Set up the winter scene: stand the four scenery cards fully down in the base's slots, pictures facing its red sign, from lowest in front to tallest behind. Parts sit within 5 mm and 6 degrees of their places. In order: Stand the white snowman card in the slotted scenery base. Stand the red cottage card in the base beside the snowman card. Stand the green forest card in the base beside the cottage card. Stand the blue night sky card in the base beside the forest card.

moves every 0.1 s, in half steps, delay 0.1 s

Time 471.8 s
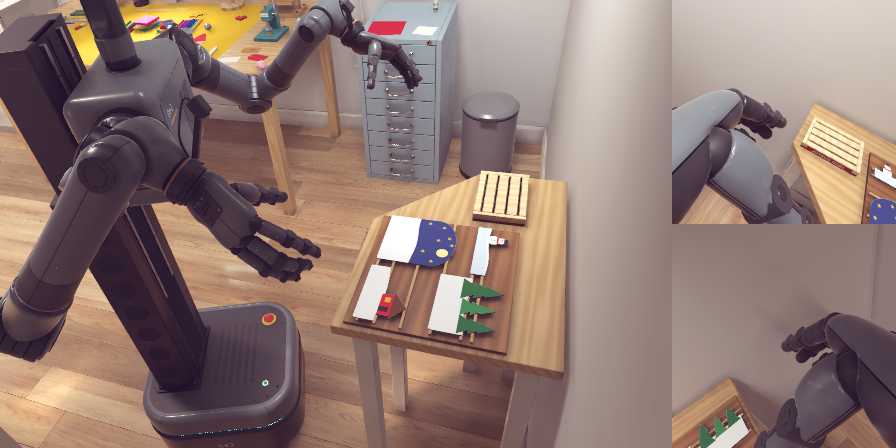C541 R473614384569563536534516407096t517487622i529606624m506607625r482607621e368642373 L519640533517565426408483464096t517513622i529394624m506393625r482393621e426667587

hold
B501500496
B503500486
B507500471
R499500497 L502500496 B510500456
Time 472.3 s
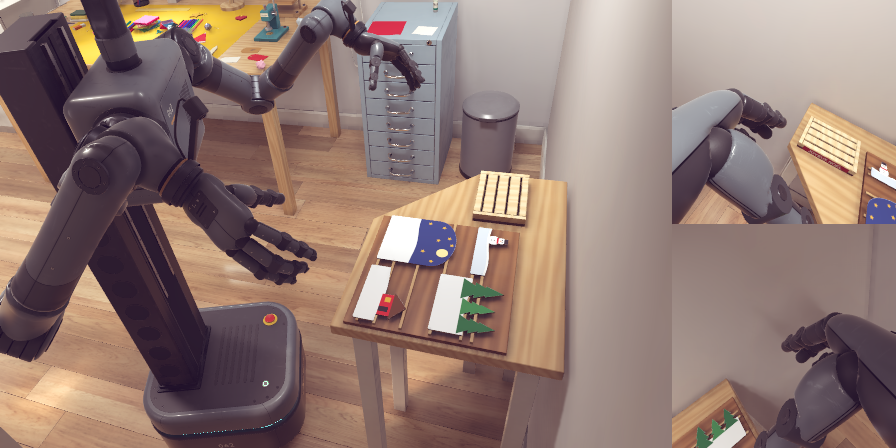C541 R471614382570563534532515406096t517487622i529606624m506607625r482607621e367642373 L521640530515565426408483466096t517513622i529394624m506393625r482393621e427667587

B513499445
L502500496 B515499437
B516499431
R498500499 B517499428
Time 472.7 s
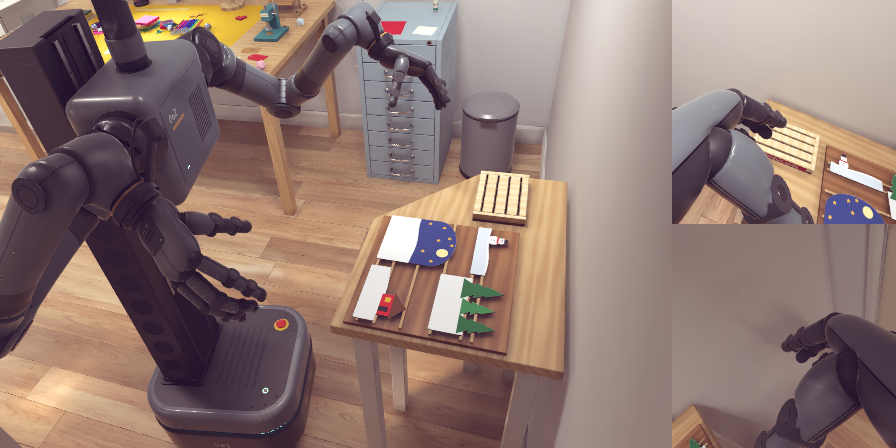C541 R456614367574563522515516402096t517487622i529606624m506607625r482607621e354642376 L531640503502565424403483482096t517513622i529394624m506393625r482393621e447667577

R498500499 L498500499 B518499426
B517499428
B516499433
B514499441
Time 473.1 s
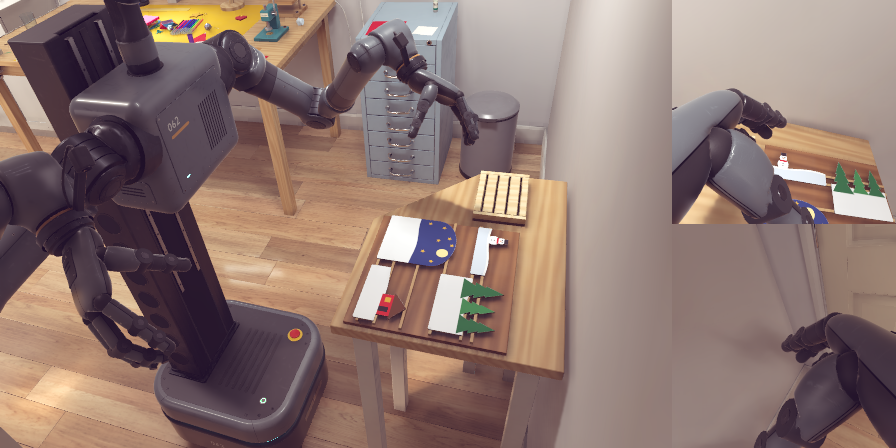C541 R435615351577563505493516401096t517487622i529606624m506607625r482607621e336643383 L538640468486565426402483504096t517513622i529394624m506393625r482393621e472667558

B512499452
B509499464
R501500503 L501498503 B506500478
B502500492
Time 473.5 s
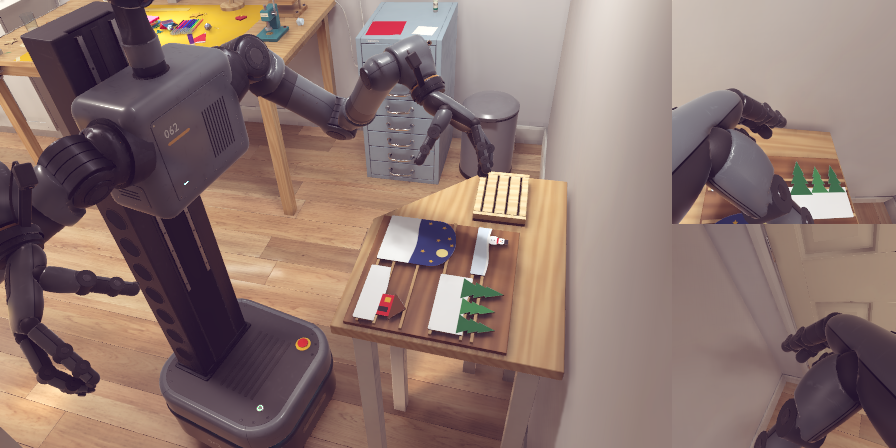C541 R419615344577563494480516403096t517487622i529606623m506607625r482607621e326643390 L538640446476565428403483517096t517513622i529394624m506393625r482393621e486667542

R504498502 L502500505
L499500506
hold
hold
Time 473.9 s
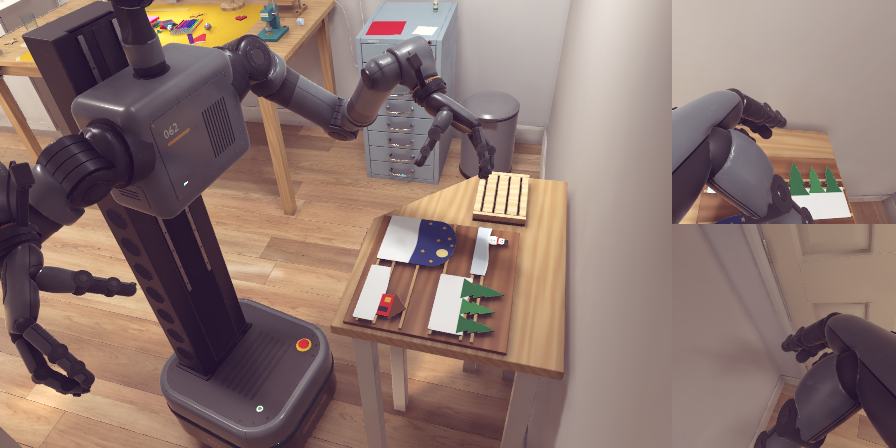C541 R419614344577563494480516403096t517487622i529606623m506607625r482607621e325642390 L538640446475565428403483518096t517513622i529394624m506393625r482393621e487667541

L501500498
hold
R499500502
hold
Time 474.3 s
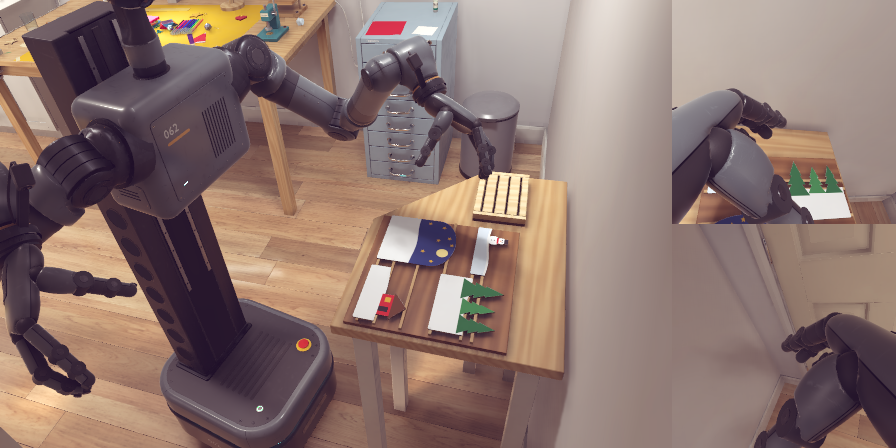C541 R419614344577563494480516403096t517487622i529606623m506607625r482607621e325642390 L538640445476565428403483518096t517513622i529394624m506393625r482393621e487667541

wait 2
Rt517509502i501507497m500503500r500501500
Rt548538497i502518491m500516497r499508497
Rt560568480i503530480m500532489r498520491
Rt539588460i503529477m500532485r497525486
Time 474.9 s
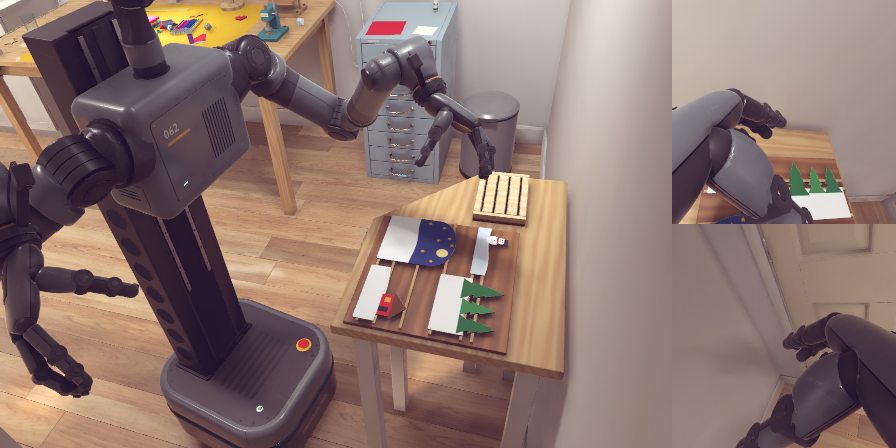C541 R419614344577563494479516403096t537498624i530613621m506612624r482609621e325642390 L538640445476565428403483518096t517513622i529394624m506393625r482393621e487667541

Rt497582454i502518484m500528481r497526482
Rt478553469i501506494
Rt484520489i500503496m500506494r499506495
Rt493503502i500498502m500492507r500498501
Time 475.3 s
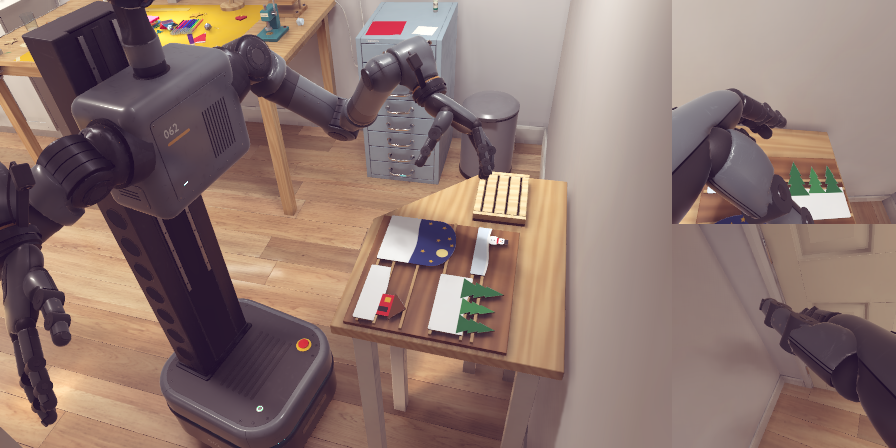C541 R419614344577563494479516403033t569596577i533641599m506650605r479639602e325642390 L538640445475565428403483518096t517513622i529394624m506393625r482393621e487667541

Rt495493511i499490509m500452522r502477515
Rt487487516i497477518m500405502r507425513
Rt478482515i497474518m500403456r508402475
Rt479485509i498481512m500441440r505426442
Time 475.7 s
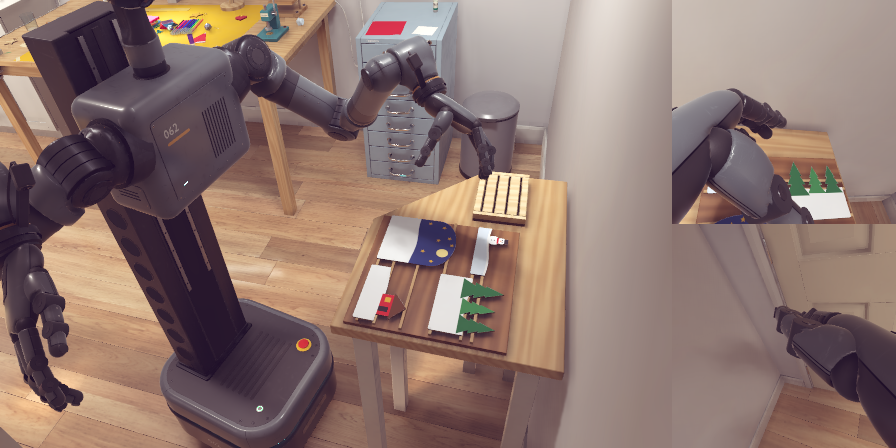C541 R419614344577563494479516403005t558594585i532631608m506600625r482611618e325642390 L538640445475565428403483518096t517513622i529394624m506393625r482393621e487667541

Rt485490504i499489505
Rt493495501m500499486
Rt497497500i500498501r500501493
Rt498499499m500500499
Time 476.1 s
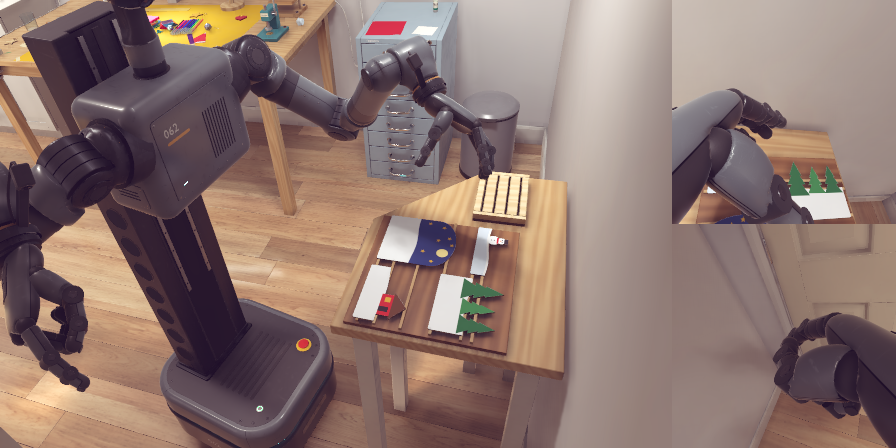C541 R419614344577563494479516403000t537579594i530610620m506540566r487537561e325642390 L538640445475565428403483518096t517513622i529394624m506393625r482393621e487667541

Rt499499500 Lr500502500
Lr502520501
Lr504551488
Lr505562459
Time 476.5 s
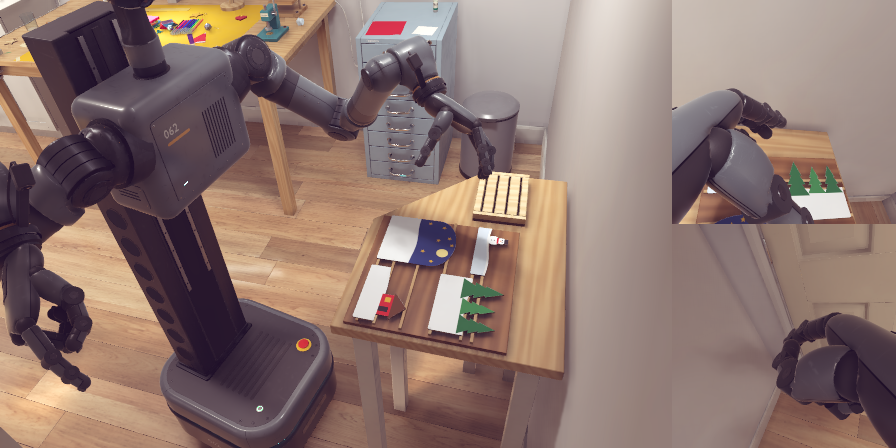C541 R419614344577563494479516403000t535577594i530610621m506540565r487537559e325642390 L538640445475565428403483518096t517513622i529394623m506393625r483399622e487667541

Lr503544450
hold
Lr500502485
Lr500501494
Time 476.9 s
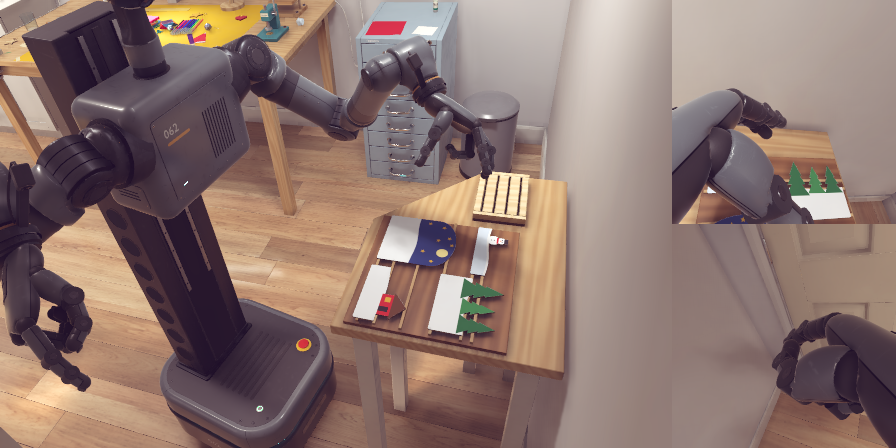C541 R419614344577563494479516403000t535577594i530610621m506540565r487537559e325642390 L538640445475565428403483518096t517513622i529394624m506393625r487460574e487667541

Lt500498501i500502501m500503500r500499495
R504506500506502497500 Lt500492502i499508501m500508500
R509514500515506492500 L501500503t500489502i499511501m500512500
R518524500530512486500 L504502505502502501500t500490501i499512500m500512500
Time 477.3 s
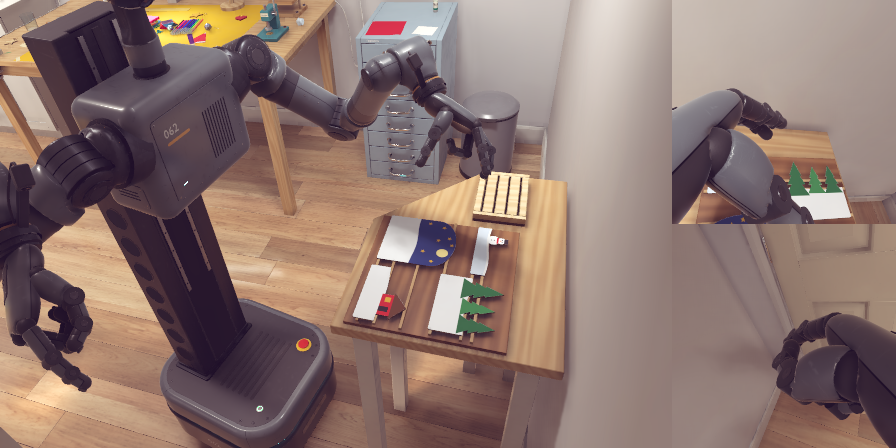C541 R420615344578563495479518404000t535577594i530610621m506540565r487537559e325642390 L538640445476565428403483518096t517510623i529397625m506396625r487460567e487667541

R529536501544518480500 L505504507501502503500t500488500i499511500m500512500
R539548502557526478500 L506504510501502503500t500490500i499512500m500512500
R548556507567530476500 L508504511503502504500t500490500i499512500m500512500
R554560512573532477500 L509506514503502504500t500489500i499511500m500512500
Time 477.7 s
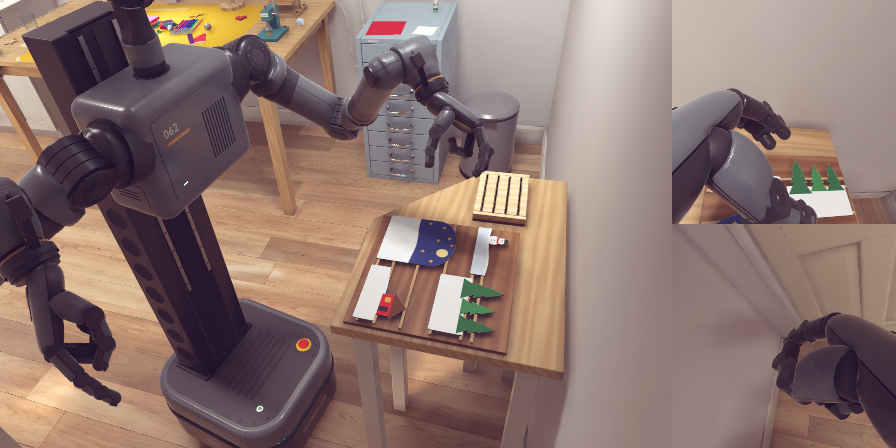C541 R426622345586552502471550418000t535577594i530610621m506540565r487537559e327643387 L539641447474565429404482519066t517496624i527413625m506412625r487460567e487666542

R560562520574534480500 L510506516503502504500t500490500i499512500m500512500
R567560528574536487500 L511508517503504506500t500491500i499512500m500512500
R574558536573536493500 L513508518505504507500t500491500i499507500m500511500
R579554543572536499500 L516508522505504507500t500490500i499506500m500505500
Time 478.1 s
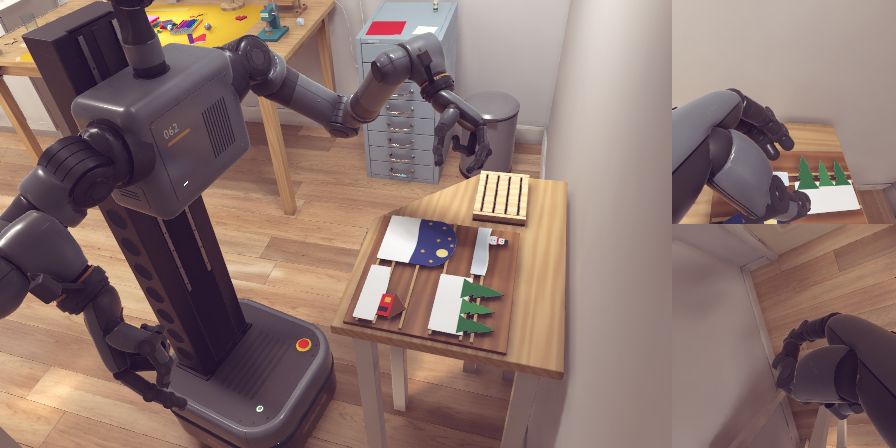C541 R440635349593537503466588466000t535577594i530610621m506540565r487537559e334643381 L541642450470566431405478520040t517484624i526428625m506427625r487460567e488666543

R581552551570536505500 L517510524503506506500t500498499m500502499
R586546560568536508500 L517512527504506509500t501486497i499510498m500508498r500500498
R587538568563536513500e574490453 L518512530504506509500t500497500i500501500m500501500r500501500
R586532574558536514500e585498458 L518510530504506509500t500491498i500504499m500503499r500500499
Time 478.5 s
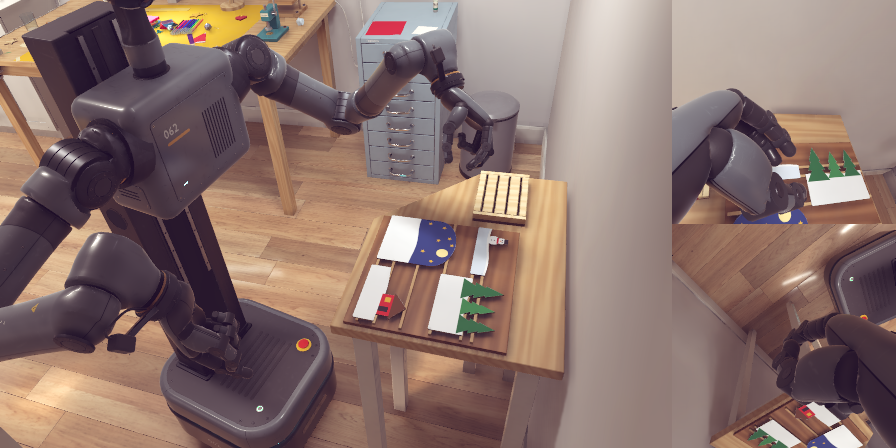C541 R458647360592539497463589525000t535577594i530610621m506540565r487537559e346639370 L544644456464566435407472523024t517475623i525435625m506434624r487460566e489664544

R586528578554534517500e590508466 L521512529506506510500t501483495i499507498m500507497r500500498
R583522584549532519500e599518475 L519512528507506508500t499502501i500497501m500498501r500500501
R579516586546532520500e602526486 L519512528505506507500
R577512590544534520500e602530494 L518512530504506509500t499511503i501493501r500500502
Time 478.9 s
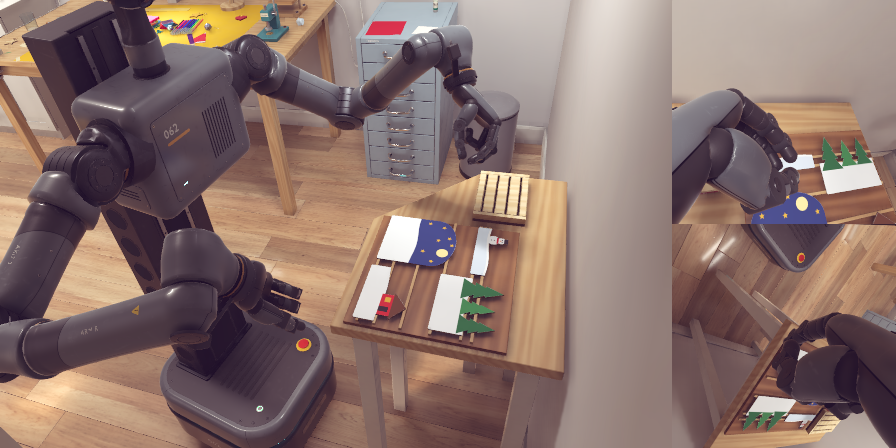C541 R476654376584553491466565568000t535577594i530610621m506540565r487537559e366640363 L548647462456566439410464526004t518462620i525441623m506440622r487460565e490661546

R574510592539534520500e602528503 L518512530504506509500
R572506596536532521500e598526511 L519512528507506508500
R568504599536532521500e595524518 L519512528507504508500
R565504601536534521500e589522524 L517512524505504507500
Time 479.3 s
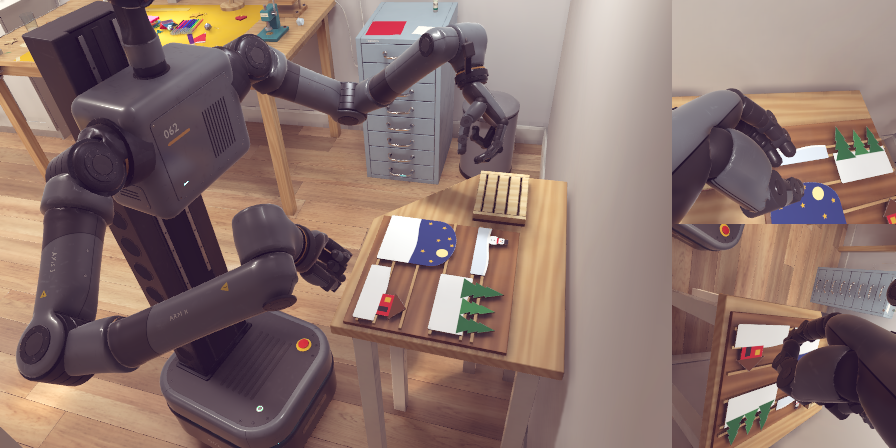C541 R491658396571569489478536591000t535577594i530610621m506540565r487537559e388645363 L552649468449566444414458528022t517472623i525434624m506434625r487460567e492659547

R562504602535536520500e584520530 L517512524503506506500
R558502605535538520500e579520534 L516514522503506506500
R557502606536538521500e575518539 L515518519503504506500
R555502607536540521500e569520545 L512518515503502506500
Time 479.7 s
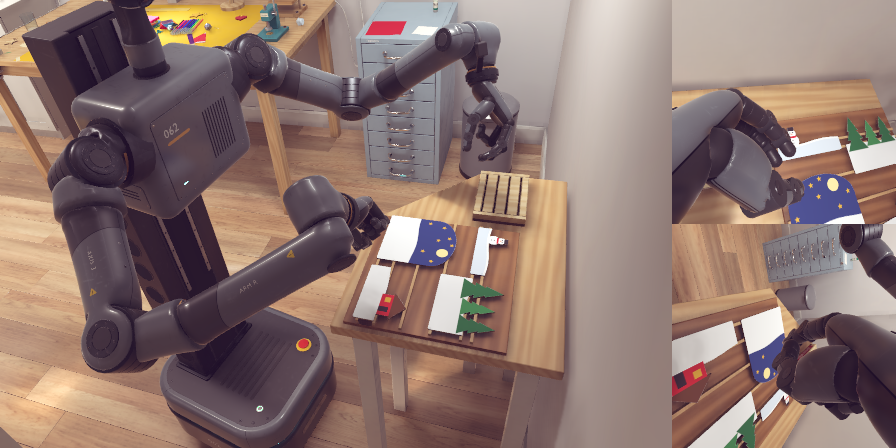C541 R504660418555583492501509600000t535577594i530610621m506540565r487537559e407649369 L556652474444564448418452530022t517472623i525434624m506434625r487460567e494656547

R553504606536540521500 L513516514504502505500
R553506606539542520500 L511518513503502504500
R552508599539542520500 L511518510501502503500
R549514579535538518500 L508520506502502501500
